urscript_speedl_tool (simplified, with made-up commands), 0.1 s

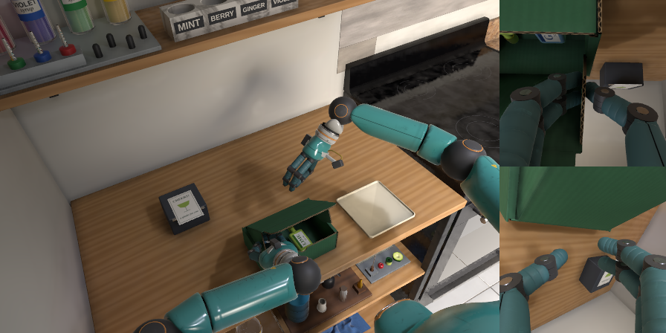R 61 756 734, -56 77 -31, -46 -60 -65, 32, tips 0 -25 145, 12 24 147, -12 24 146. L -34 806 572, -36 57 74, -91 -2 -42, 0, tips 0 8 145, 12 -7 146, -12 -6 146. Base. Camera 1799, -6 68 73, 100 8 0

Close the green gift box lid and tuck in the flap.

right: speedl(in_tool([-0.001, 0.009, 0.016, -0.07, 0.01, 0.04]), a=5)
right: rq_move(191)
right: set_thumb([0.000, 0.000, 0.000])
right: set_index([0.000, 0.000, 0.000])
right: set_middle([0.000, 0.000, 0.000])
left: speedl(in_tool([0.000, 0.000, 0.000, 0.00, 0.00, 0.00]), a=5)
left: rq_move(255)
left: set_thumb([0.000, 0.000, 0.000])
left: set_index([0.000, 0.000, 0.000])
left: set_middle([0.000, 0.000, 0.000])
set_base([0.000, 0.000, 0.00])
